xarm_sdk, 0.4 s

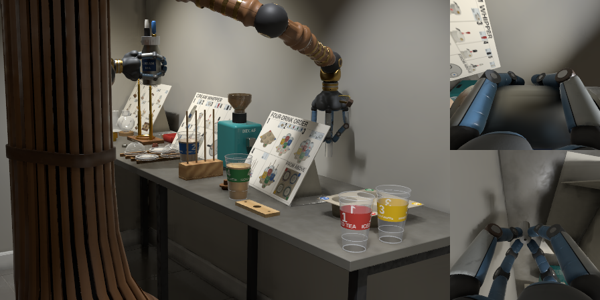R 514 -753 181, 2 -1 -100, -22 97 -1, 21, tips 0 -21 178, 22 0 179, 0 20 178, -19 0 178. L 565 3 423, 70 -71 1, 50 50 71, 35, tips 0 32 175, 20 6 169, -5 -23 170, -22 -8 170. Base. Camera -1830 -1470 604, 88 43 -19, 44 -90 1
right.set_servo_cartesian([513.8, -752.7, 180.9, -179.2, 0.9, -167.0])
right.set_gripper_position(93)
right.move_thumb(0.0, -20.9, 177.8)
right.move_index(21.8, -0.2, 178.6)
right.move_middle(-0.2, 20.1, 178.4)
right.move_ring(-19.1, -0.2, 178.4)
left.set_servo_cartesian([565.0, 2.7, 423.0, 89.0, 45.0, 43.7])
left.set_gripper_position(154)
left.move_thumb(0.0, 31.7, 175.4)
left.move_index(20.5, 5.7, 169.5)
left.move_middle(-5.2, -23.2, 170.3)
left.move_ring(-21.9, -8.0, 169.7)
base.move(0.0, 0.0, 0.0)

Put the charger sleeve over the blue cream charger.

right.set_servo_cartesian([512.5, -752.5, 286.2, -179.8, 0.8, -166.8])
right.set_gripper_position(29)
right.move_thumb(0.0, -8.2, 171.1)
right.move_index(1.2, -0.4, 167.1)
right.move_middle(-0.1, 0.4, 167.3)
right.move_ring(0.5, 0.0, 167.0)
left.set_servo_cartesian([565.3, 2.6, 423.6, 89.8, 45.0, 44.3])
left.set_gripper_position(88)
left.move_thumb(-1.0, 12.5, 166.7)
left.move_index(4.4, -4.3, 162.4)
left.move_middle(3.8, -5.2, 162.3)
left.move_ring(-4.4, 2.0, 162.0)
base.move(0.1, 0.1, 0.0)
